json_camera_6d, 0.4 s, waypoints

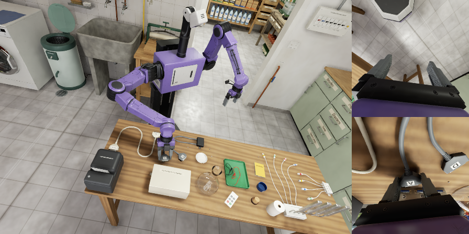R -65 233 1034, -9 89 45, 98 -1 22, 53. L 402 -108 1329, -15 67 72, 86 -27 44, 94. Base. Camera 1790, 16 -67 -72
{"right": {"position": [-0.065, 0.233, 1.034], "rotation": [-0.198, -0.462, 0.865, 0.976, -0.009, 0.218], "gripper": 0.053}, "left": {"position": [0.402, -0.108, 1.329], "rotation": [-0.491, -0.686, 0.537, 0.857, -0.272, 0.437], "gripper": 0.094}, "base": [0.000, 0.000, 0.000]}

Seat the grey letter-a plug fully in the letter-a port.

{"right": {"position": [0.020, 0.253, 1.026], "rotation": [-0.007, -0.452, 0.892, 0.986, 0.145, 0.081], "gripper": 0.043}, "left": {"position": [0.403, -0.107, 1.330], "rotation": [-0.491, -0.687, 0.536, 0.857, -0.271, 0.438], "gripper": 0.094}, "base": [0.000, 0.000, 0.000]}
